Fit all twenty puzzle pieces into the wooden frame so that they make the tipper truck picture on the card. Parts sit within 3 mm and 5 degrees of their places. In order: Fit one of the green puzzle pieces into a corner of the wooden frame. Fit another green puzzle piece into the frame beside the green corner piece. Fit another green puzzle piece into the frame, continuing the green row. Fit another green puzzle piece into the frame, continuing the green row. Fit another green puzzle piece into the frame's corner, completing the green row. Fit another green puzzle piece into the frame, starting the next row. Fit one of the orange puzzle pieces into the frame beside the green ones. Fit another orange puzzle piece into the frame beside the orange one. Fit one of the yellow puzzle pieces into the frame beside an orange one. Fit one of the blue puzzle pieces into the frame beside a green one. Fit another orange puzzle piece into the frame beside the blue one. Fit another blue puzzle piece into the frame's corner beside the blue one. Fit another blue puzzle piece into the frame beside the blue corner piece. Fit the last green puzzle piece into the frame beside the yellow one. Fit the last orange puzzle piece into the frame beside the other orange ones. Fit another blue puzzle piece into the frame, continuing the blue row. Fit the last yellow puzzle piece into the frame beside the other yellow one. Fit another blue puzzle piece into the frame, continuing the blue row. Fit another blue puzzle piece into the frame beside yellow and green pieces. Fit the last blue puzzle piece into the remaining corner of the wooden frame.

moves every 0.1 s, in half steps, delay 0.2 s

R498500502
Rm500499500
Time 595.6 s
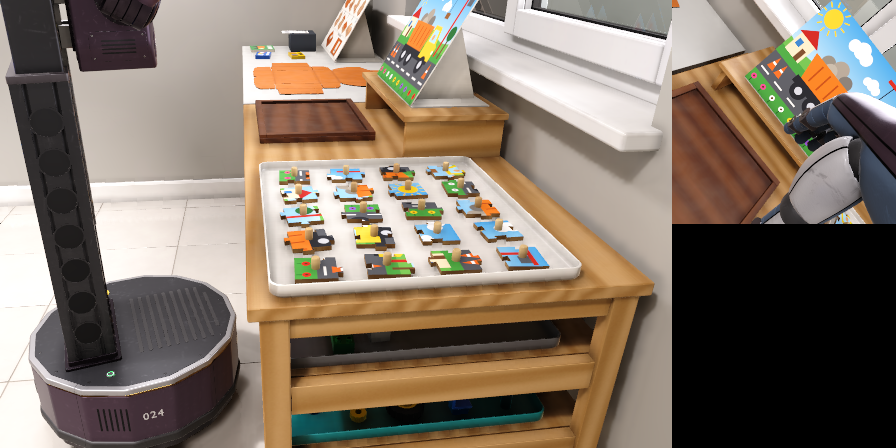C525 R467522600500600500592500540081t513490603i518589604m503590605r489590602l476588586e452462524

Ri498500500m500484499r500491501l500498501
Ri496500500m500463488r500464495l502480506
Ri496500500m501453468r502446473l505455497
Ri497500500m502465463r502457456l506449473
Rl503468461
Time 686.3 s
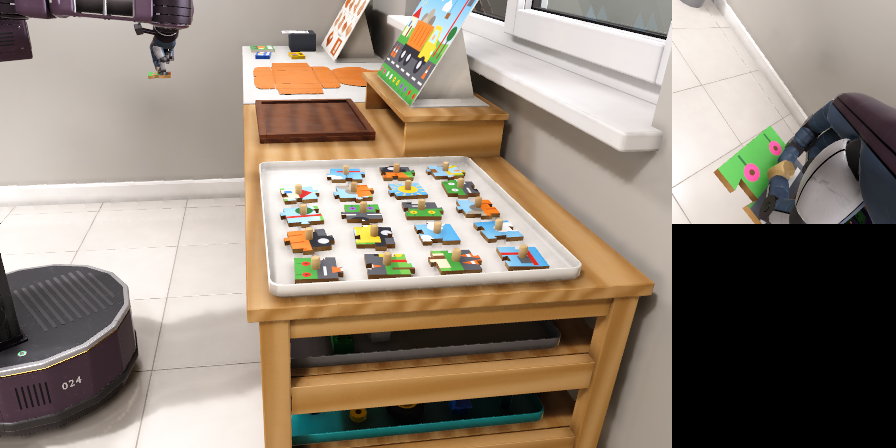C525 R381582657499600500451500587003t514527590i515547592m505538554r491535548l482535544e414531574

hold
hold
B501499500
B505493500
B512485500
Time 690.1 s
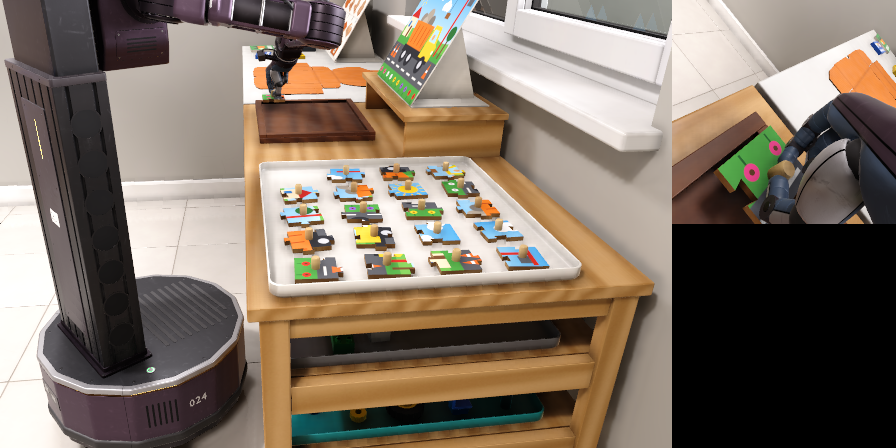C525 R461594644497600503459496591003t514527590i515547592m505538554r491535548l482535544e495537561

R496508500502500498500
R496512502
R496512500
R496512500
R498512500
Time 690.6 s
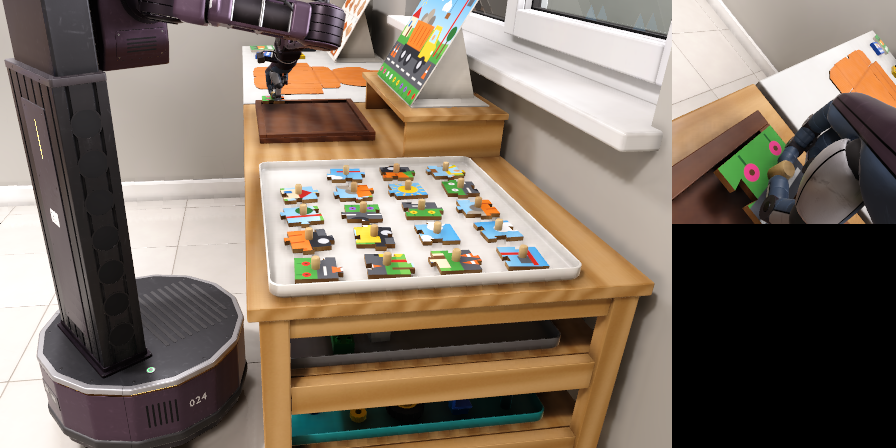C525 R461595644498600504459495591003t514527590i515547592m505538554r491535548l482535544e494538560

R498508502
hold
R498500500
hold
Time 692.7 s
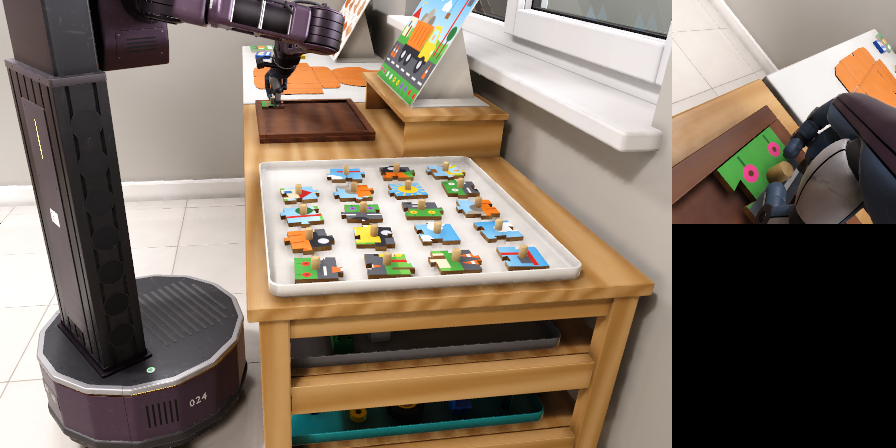C525 R460598644498600504459495591013t514522590i514557592m505537562r491535553l482532549e494540561

R498462502e504474502
R498472502r500499501
R498486500
hold
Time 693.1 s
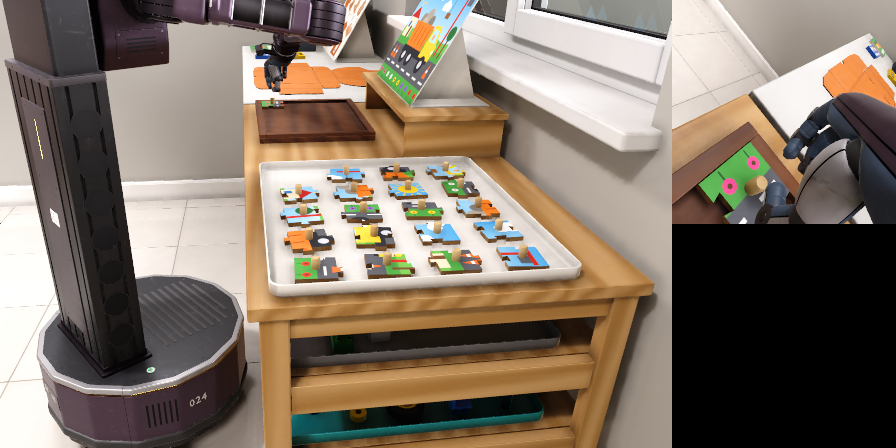C525 R460590644498600504459495591013t514522590i514557592m505537562r491534555l482532550e495536561

hold
hold
B498498500
B494491500
B486482500
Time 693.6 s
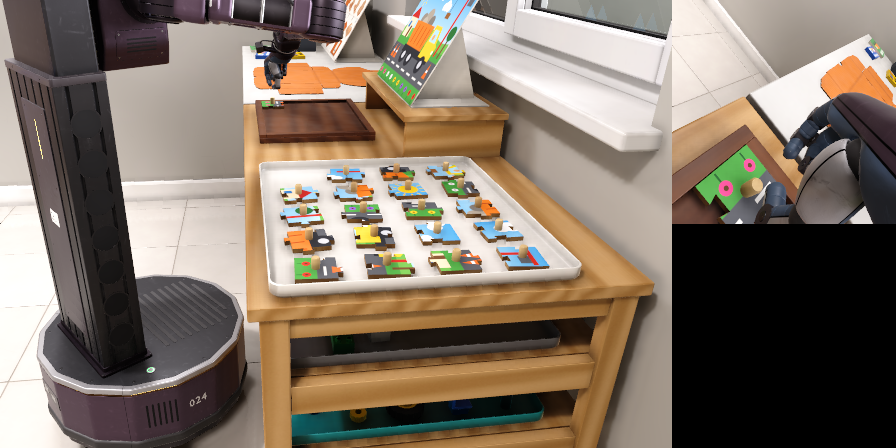C525 R460589644498600504459495591013t514522590i514557592m505537562r491534556l482532550e495534561

B479472500
B472464500
B467457500
B463451500
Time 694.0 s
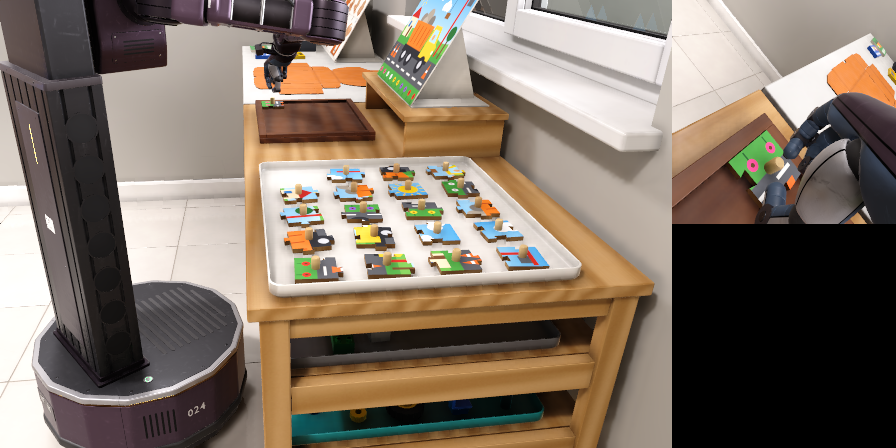C525 R461589633498600504459495591013t514522590i514557592m505537562r491534556l482532550e496534552

B461449500
B460447500
B460446500
B462449500
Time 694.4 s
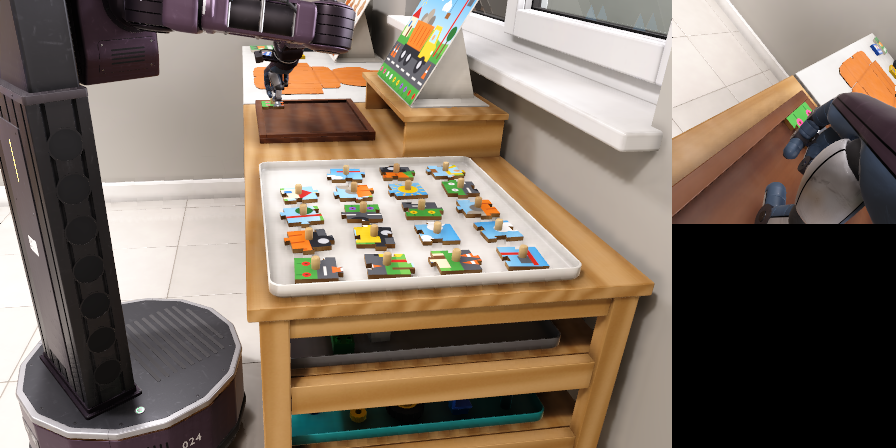C525 R464589607498600504459495591013t514522590i514557592m505537562r491534556l482532550e499534527

B465454500
B468459500
B474466500
B481475500
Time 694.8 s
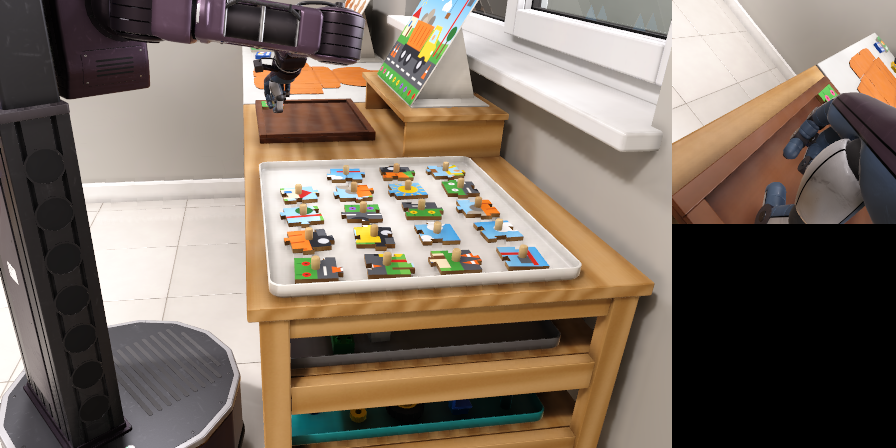C525 R467589581498600504459495591013t514522590i514557592m505537562r491534556l482532550e502534501

B488485500
hold
hold
hold
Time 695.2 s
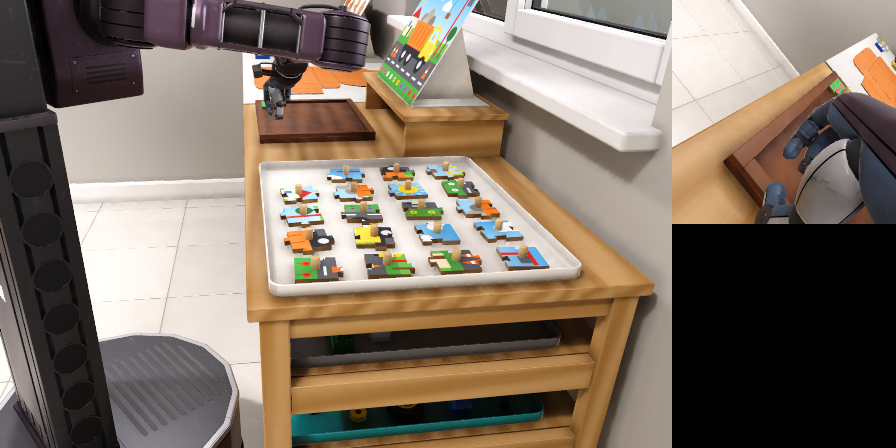C525 R468589569498600505459495591013t514522590i514557592m505537562r491534556l482532550e503534487

hold
hold
hold
hold
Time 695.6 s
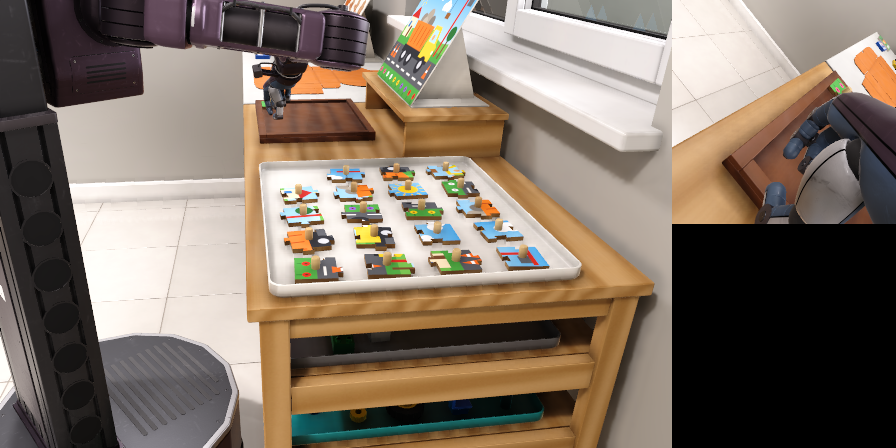C525 R468589570498600504459495591013t514522590i514557592m505537562r491534556l482532550e503534487

R500500500
R513500489500504500500
R529498478500506500500
R550498463498510500500
R567498450498514498500
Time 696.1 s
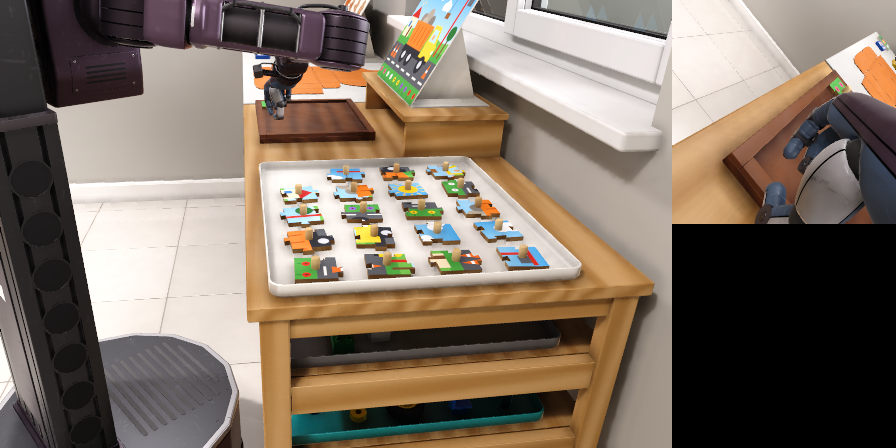C525 R469589569498600504460495592013t514522590i514557592m505537562r491534556l482532550e503534485

R580500439498518498500
R586500435498520500500
R590500434498520500500
R594498432498520498500e491484427
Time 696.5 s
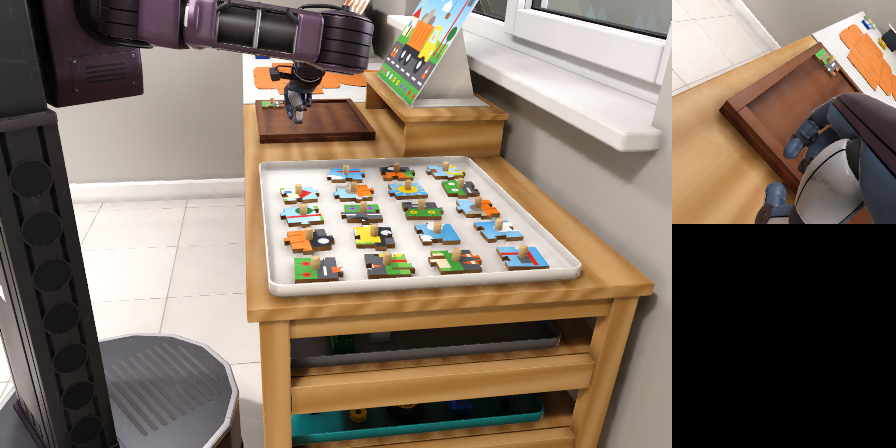C525 R482589560499600504469496595013t514522590i514557592m505537562r491534556l482532550e504533473

R594498432498520498500
R594498432498520500500
R592500432498520500500
R594500432498520500500
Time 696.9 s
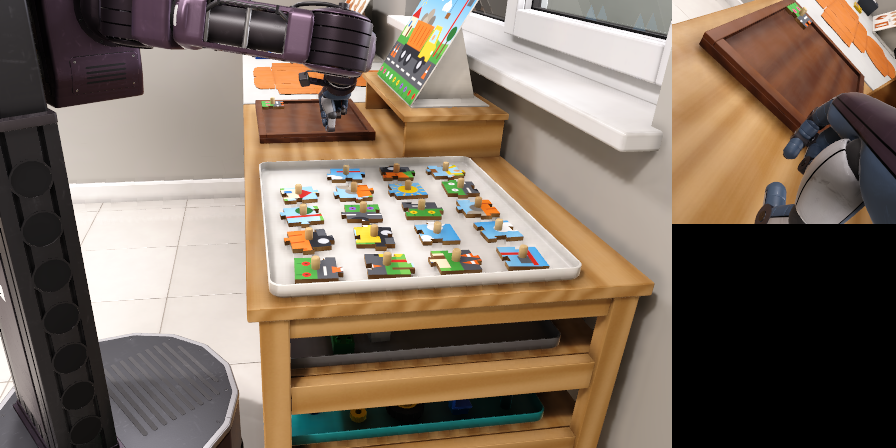C525 R501589546499600503482497598013t514522590i514557592m505537562r491534556l482532550e502531458

R594498432498522498500
R592500432498522498500
R592500434498520498500
R592498434498520500500e497496490
